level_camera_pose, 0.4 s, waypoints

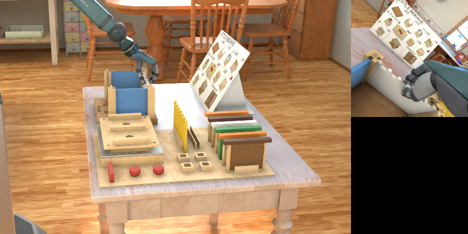R -100 664 2061, 3 100 1, 99 -3 16, 9, tips 15 34 125, 24 58 126, 6 58 126. Base. Camera 804, 1 37 93, 100 -2 0
R475666765503600501599497516009t500500500i500500500m500500500 B500500500

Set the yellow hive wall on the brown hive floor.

R475665765503600502599497516019t500496500i500506500m500505500
